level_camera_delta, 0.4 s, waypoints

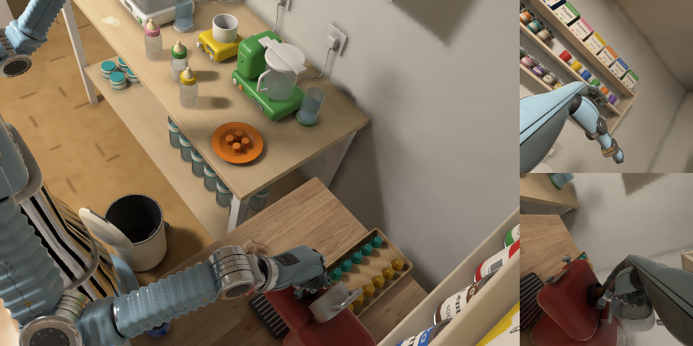R 211 831 282, 29 88 -37, 79 0 61, 9, tips 17 65 127, 16 112 127, 6 69 81, -9 63 72, -21 61 63. L -128 476 884, 81 -2 -59, -52 43 -73, 108, tips 16 -23 126, 25 -155 127, 7 -155 127, -11 -156 122, -28 -156 103. Camera 1994, 11 83 55, 99 -13 0

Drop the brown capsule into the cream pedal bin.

R500500500500500500492t500505500i500493500m500499500r500499500l501500500 L500500500
